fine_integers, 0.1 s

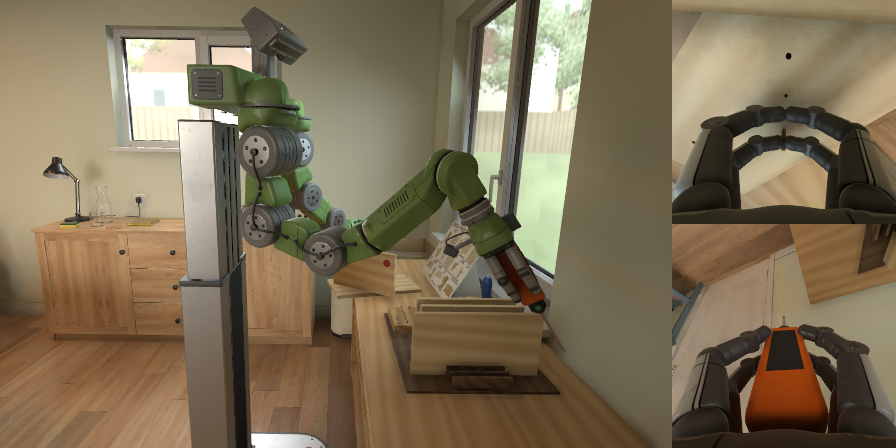R 582 -418 1106, 54 -20 -82, 34 94 0, 28, tips 18 -21 144, 18 23 145, -18 27 146, -18 -24 145. L 409 578 759, 2 4 -100, -87 50 0, 0, tips 19 8 130, 18 -6 130, -18 -8 131, -18 8 131. Base. Camera 235 -1094 1362, 0 98 -20, 100 0 1
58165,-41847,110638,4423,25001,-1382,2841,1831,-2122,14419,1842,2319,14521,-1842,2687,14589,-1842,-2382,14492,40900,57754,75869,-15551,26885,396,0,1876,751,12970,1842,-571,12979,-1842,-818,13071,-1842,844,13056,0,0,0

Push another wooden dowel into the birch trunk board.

58132,-41818,110743,4427,24998,-1368,1371,1769,1377,12518,2242,-2581,11221,-1442,-2513,11489,-1442,2518,11488,40891,57694,75779,-15555,26889,378,194,1876,1151,12970,1842,-972,12979,-1842,-1018,12971,-1842,1044,12956,-1,16,1
